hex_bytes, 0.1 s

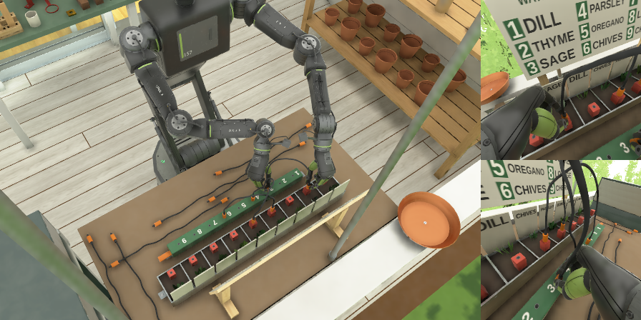R 132 1339 722, 35 90 -26, -59 -1 -81, 0, tips 15 36 123, 16 57 126, 6 45 63, -10 41 56, -22 41 51. L 282 1294 713, -36 91 -21, -50 0 87, 0, tips 15 -38 123, 16 -58 125, 6 -45 63, -10 -43 56, -22 -42 51. Base. Camera 2206, 2 85 53, 100 -3 0

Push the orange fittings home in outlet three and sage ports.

804802808800800800FFC8008008008008008008008008008008008008008008007FD8038057EE8027F8FFE800800800800800800800800800800800800800800800800800800
